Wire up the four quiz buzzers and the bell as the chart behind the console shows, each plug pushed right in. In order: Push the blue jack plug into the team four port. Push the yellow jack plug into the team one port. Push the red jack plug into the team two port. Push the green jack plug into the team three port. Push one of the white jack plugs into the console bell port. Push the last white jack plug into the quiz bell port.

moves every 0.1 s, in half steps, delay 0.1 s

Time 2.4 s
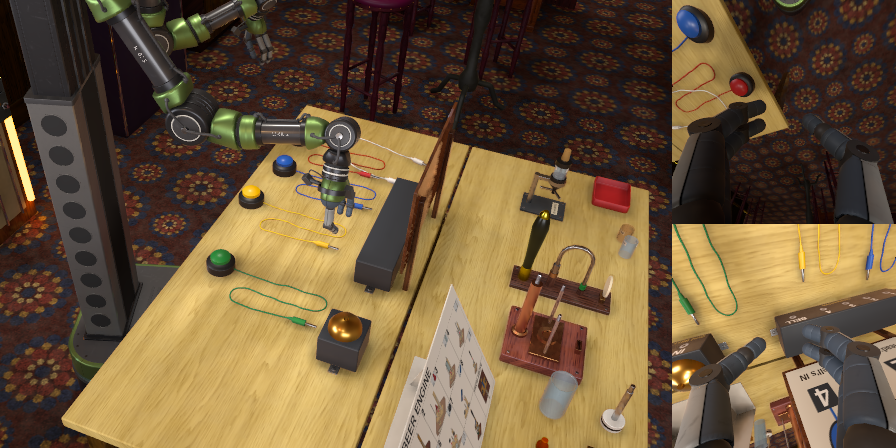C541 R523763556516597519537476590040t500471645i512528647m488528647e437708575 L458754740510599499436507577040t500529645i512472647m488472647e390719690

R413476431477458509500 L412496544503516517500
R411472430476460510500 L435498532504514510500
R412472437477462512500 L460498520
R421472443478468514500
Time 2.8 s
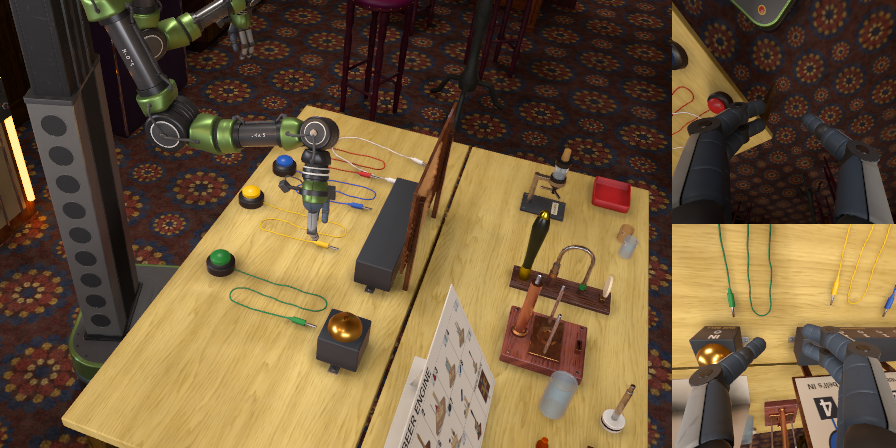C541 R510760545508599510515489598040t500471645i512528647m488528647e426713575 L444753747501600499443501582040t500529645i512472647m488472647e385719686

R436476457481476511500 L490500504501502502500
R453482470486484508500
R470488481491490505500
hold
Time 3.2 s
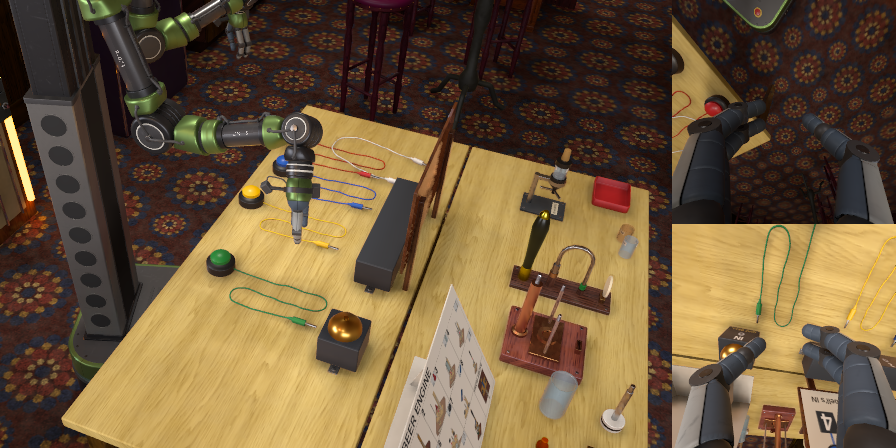C541 R500756538501600501502499600040t500471645i512528647m488528647e418716576 L443754748500600500444500583040t500529645i512472647m488472647e384719685

hold
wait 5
R496498500
L496498500
hold
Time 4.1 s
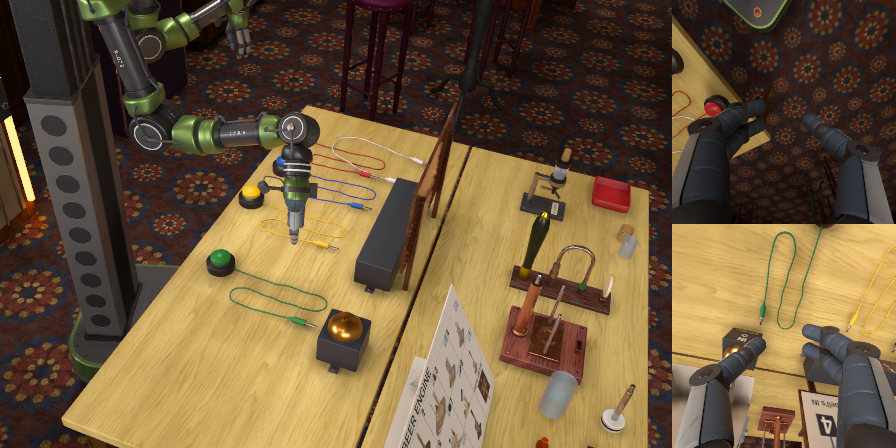C541 R499756537500600500501500600040t500471645i512528647m488528647e417716576 L443754748500600500444500583040t500529645i512472647m488472647e384719685

hold
hold
hold
B501500497
B503499489
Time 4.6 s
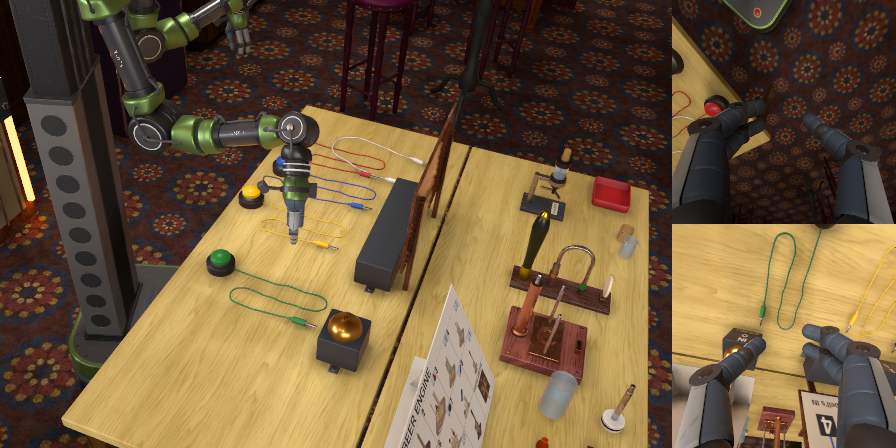C541 R499756537500600500501500600040t500471645i512528647m488528647e416716576 L443753748500600500444500583040t500529645i512472647m488472647e384719685

L500500500 B506499479
B509498468
B513498458
B515497449
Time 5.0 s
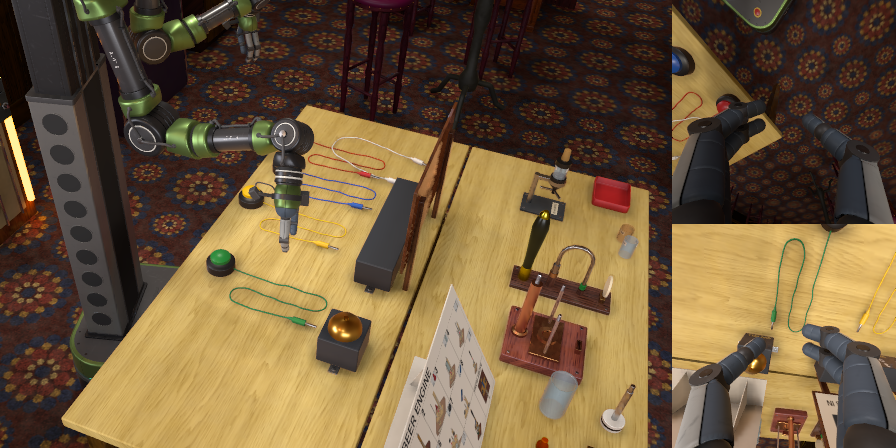C541 R493755527500600500508500600040t500471645i512528647m488528647e415716573 L453754742500600500450500587040t500529645i512472647m488472647e389719684

B517496441
B519495433
B521495428
B522495424
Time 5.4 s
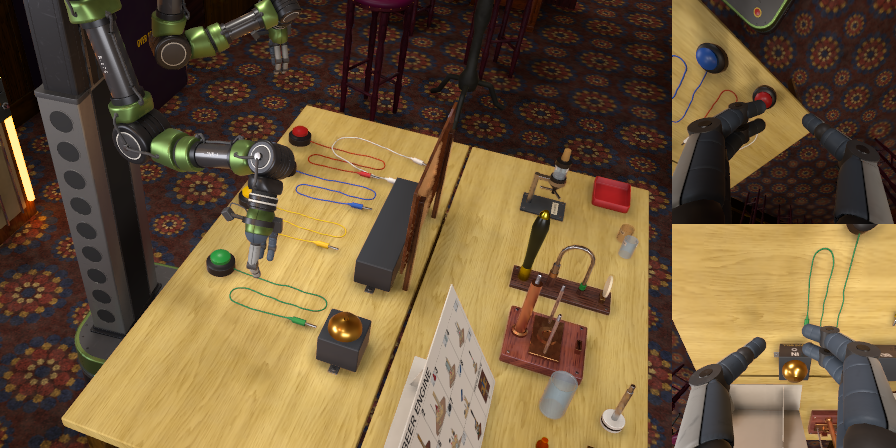C541 R479756505500600500527500596040t500471645i512528647m488528647e411716565 L479754724500600500467500594040t500529645i512472647m488472647e404719679

B522494421
B523494419
B523494420
B523494422
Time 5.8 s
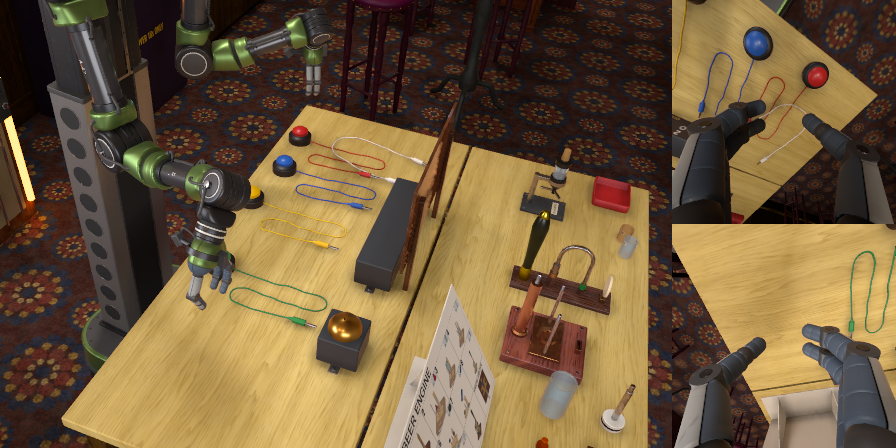C541 R455756481500600500549500587040t500471645i512528647m488528647e402716555 L506754693500600500490500600040t500529645i512472647m488472647e423719668

B521494425
B520495429
B518496435
B516497443
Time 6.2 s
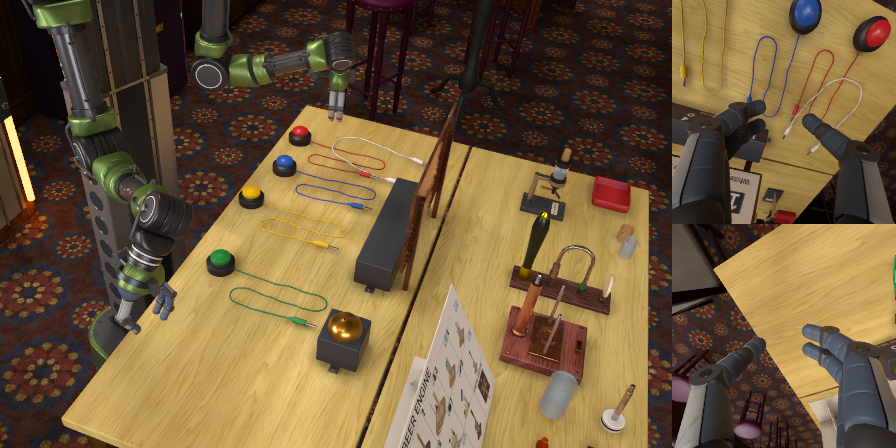C541 R427756464500600500567500575040t500471645i512528647m488528647e392716548 L524754660500600500512500599040t500529645i512472647m488472647e437719653

B514497451
B512498461
B509498471
B505499481
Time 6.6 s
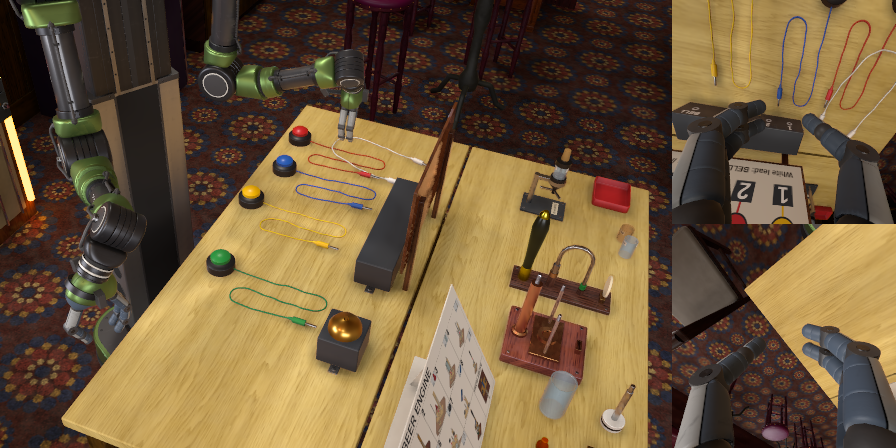C541 R409756457500600500576500565040t500471645i512528647m488528647e385716545 L531753638500600500526500597040t500529645i512472647m488472647e445719642

B502499491
hold
hold
hold
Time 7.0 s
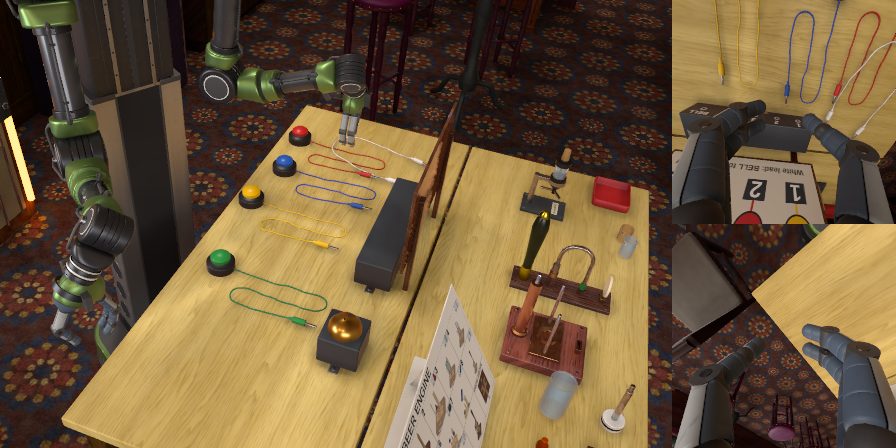C541 R405756456500600500578500563040t500471645i512528647m488528647e383717545 L532753634500600500528500596040t500529645i512472647m488472647e446719639

hold
hold
hold
hold
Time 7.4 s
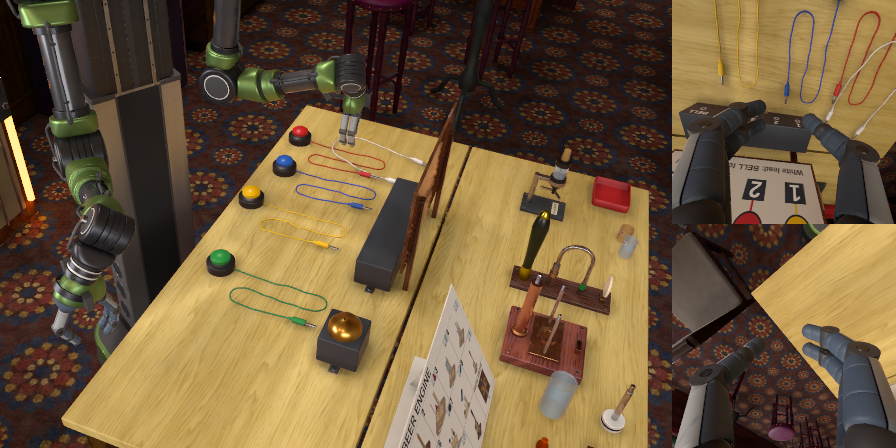C541 R405756456500600500578500563040t500471645i512528647m488528647e383716544 L532754634500600500528500596040t500529645i512472647m488472647e447719639

hold
hold
R498504501e502506499 L499506503e502506499
R500518500e502518499 L500518500e502520499
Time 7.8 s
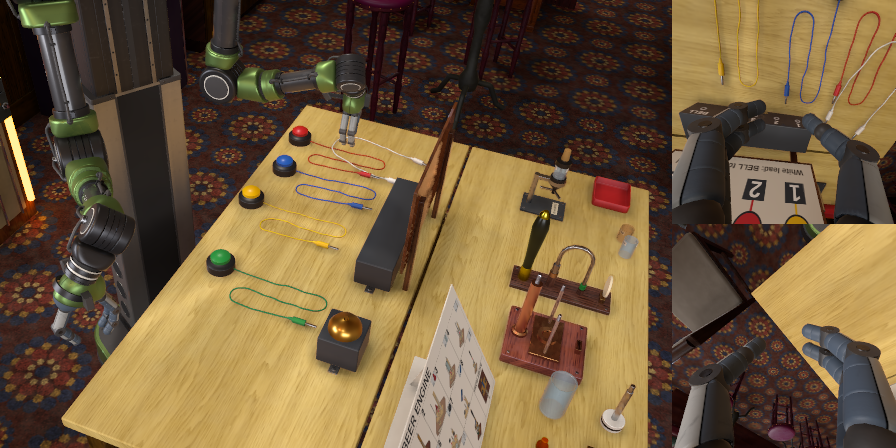C541 R405756456500600500578500563040t500471645i512528647m488528647e383717544 L532754634500600500528500596040t500529645i512472647m488472647e447719639

R500536500e502536499 L500536500e502536499
R498552501e500548500 L498552501e500548500
R499566503e499556503 L498566501e498554501
R499564503e498558501 L498566501e498556501
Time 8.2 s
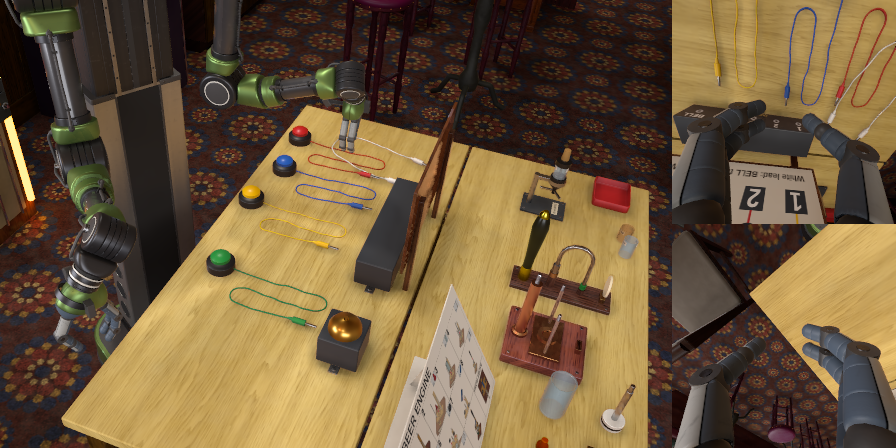C541 R405762456500600500578500563040t500471645i512528647m488528647e383721544 L532760634500600500528500596040t500529645i512472647m488472647e447723639

R499560503e500558500 L499560503e500558500
R498558501e500558500 L499558503e500558500
R498556501e500558500 L499556503e500558500
R498556501e500558500 L498558501e500558500
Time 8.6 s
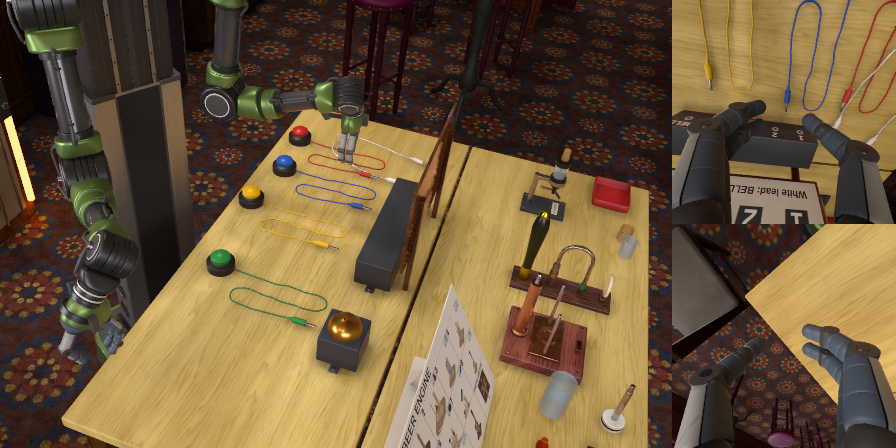C541 R405772456500600500578500563040t500471645i512528647m488528647e383730545 L532770634500600500528500596040t500529645i512472647m488472647e446732639

R498556501e502558499 L498556501e500558500
R498556501e502558499 L498556501e500558500
R498556501e502558499 L498556501e502558499
R499548503e501558497 L498550501e502558499
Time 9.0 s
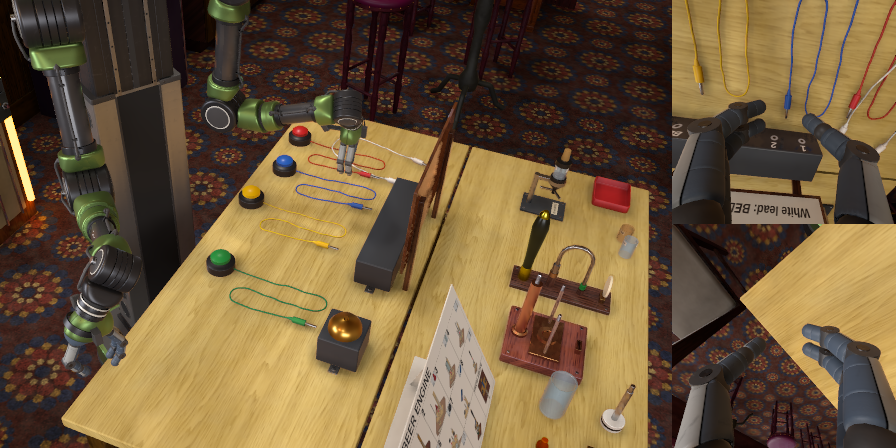C541 R405781456500600500578500563040t500471645i512528647m488528647e383739545 L532779634500600500528500596040t500529645i512472647m488472647e446741639

R499536503e501552497 L498538501e504554500
hold
hold
R498502501
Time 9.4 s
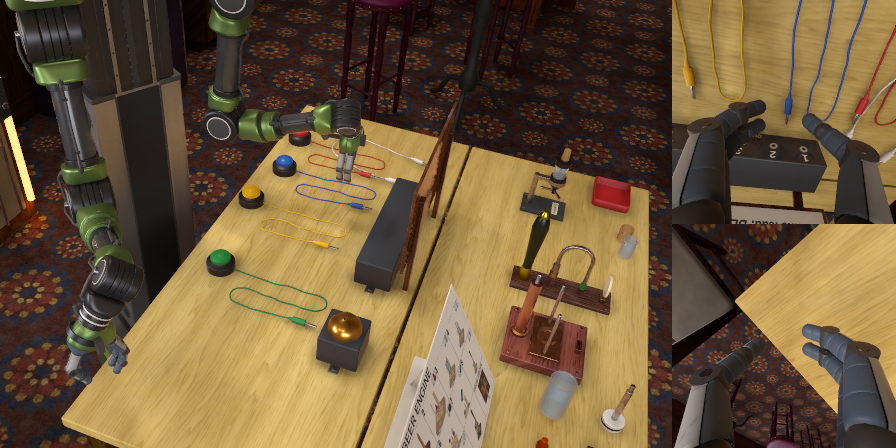C541 R405787456500600500578500563040t500471645i512528647m488528647e383748544 L532785634500600500528500596040t500529645i512472647m488472647e447750639

R498502501 L499502503
hold
hold
hold
L507504503
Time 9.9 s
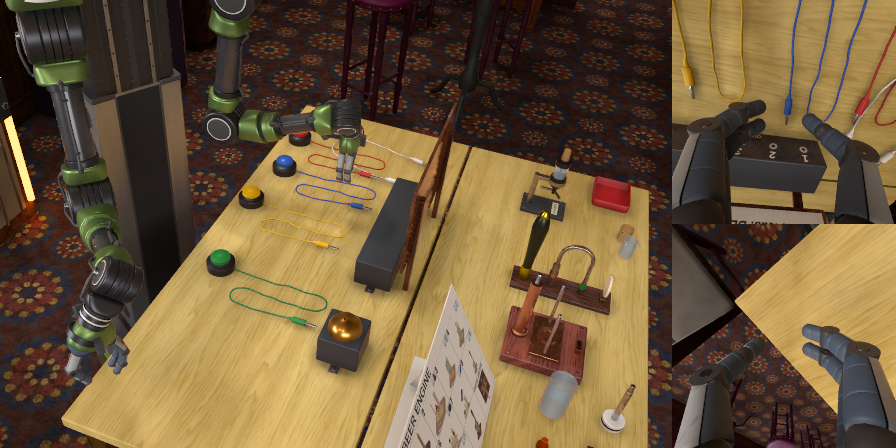C541 R405787456500600500578500563040t500471645i512528647m488528647e383748544 L532785634500600500528500596040t500529645i512472647m488472647e447750639

L517510504500502500500
L529524506
L539540507500504500500
L539556507500504500500
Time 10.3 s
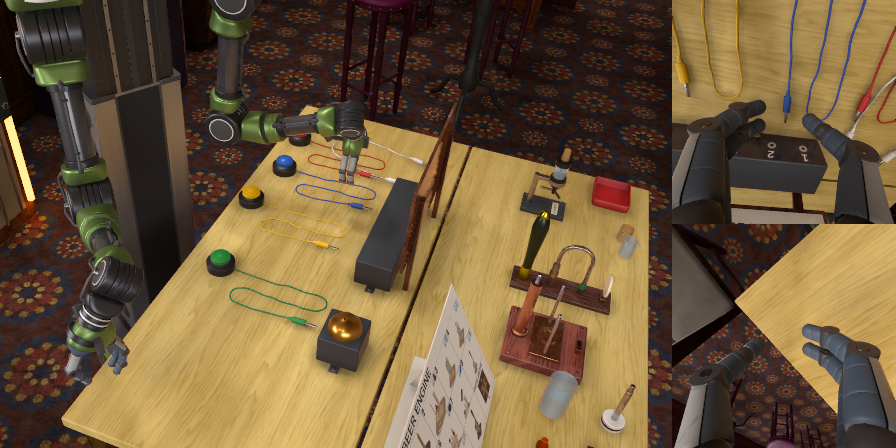C541 R405787456500600500578500563040t500471645i512528647m488528647e383748544 L535787634500600500529500596040t500529645i512472647m488472647e448750638

L534566505500506500500
L519558505
L509542504
L502524503
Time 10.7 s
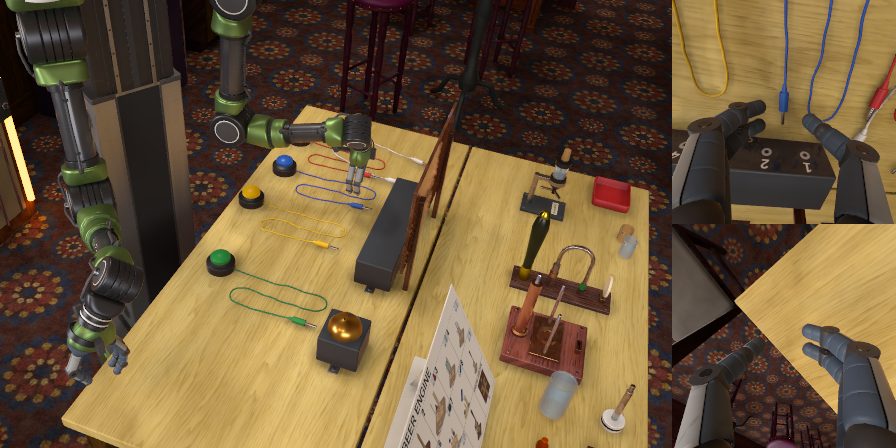C541 R405787456500600500578500563040t500471645i512528647m488528647e383748544 L540797635499600500531500595040t500529645i512472647m488472647e452751637

hold
L498506501
hold
hold
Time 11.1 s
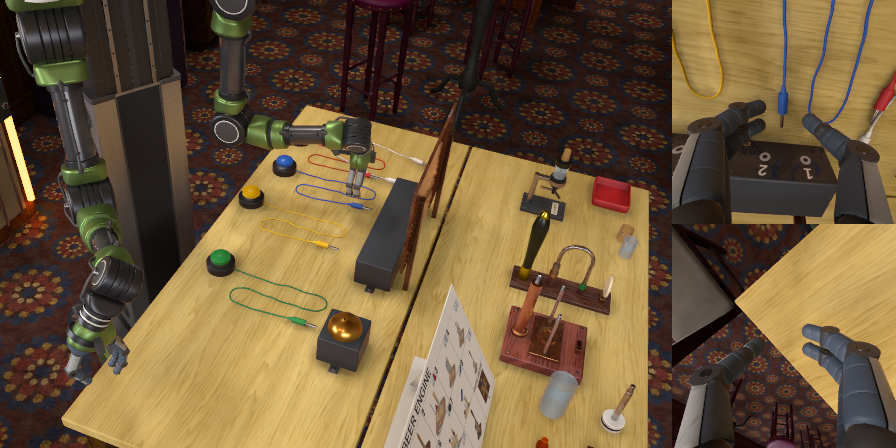C541 R405787456500600500578500563040t500471645i512528647m488528647e383748544 L541799635500600500532500595040t500529645i512472647m488472647e451751637

hold
L498510501t500496500i500504500m500504500
L498522501i500505500m500505500
L500544500t500495500i500505500m500505500
L499560498t500499500i500501500m500501500
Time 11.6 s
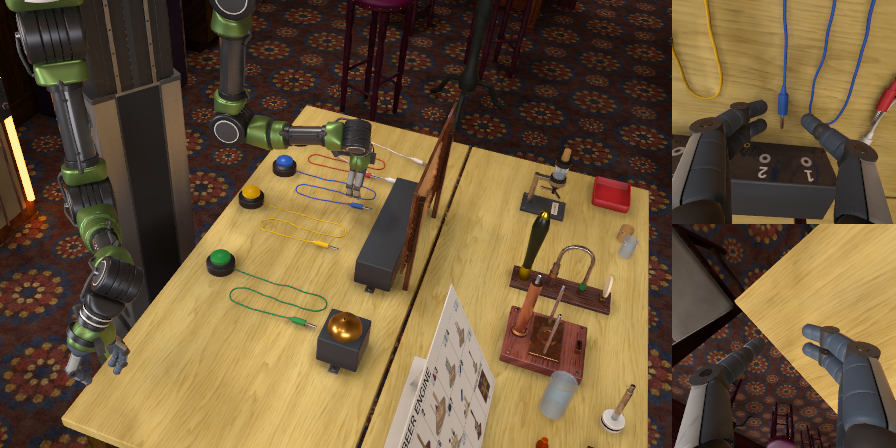C541 R405787456500600500578500563040t500471645i512528647m488528647e383748544 L541800635500600500532500595035t500527645i512475647m488475647e451751637

L499564498499498498500t500491497i500507498m500507498
L500558500t500497500i500503500m500503500
L498546501t500495499i500504499m500504499
L498534501t500485495i500512496m500512496
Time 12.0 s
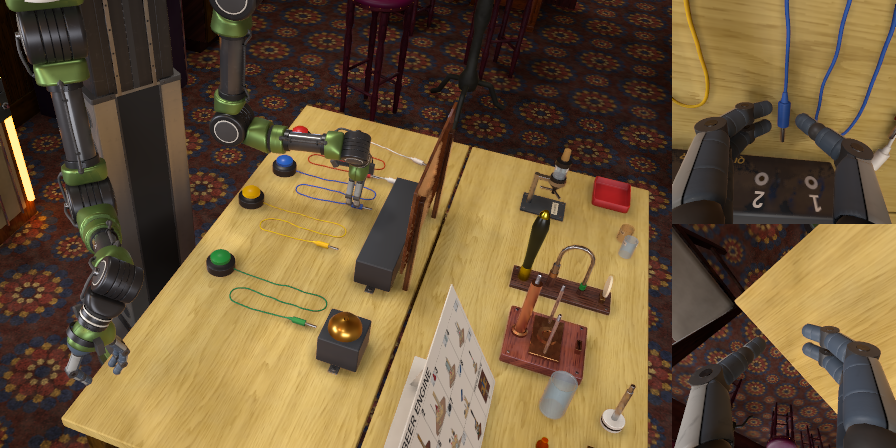C541 R405787456500600500578500563040t500471645i512528647m488528647e383748544 L541810635500600500531500595023t500520644i512480646m488480646e451751637

L498522501t500498500i500502500m500502500
Lt500489496i500509497m500509497
Lt500507504i500495503m500495503
Lt500501501i500499501m500499501
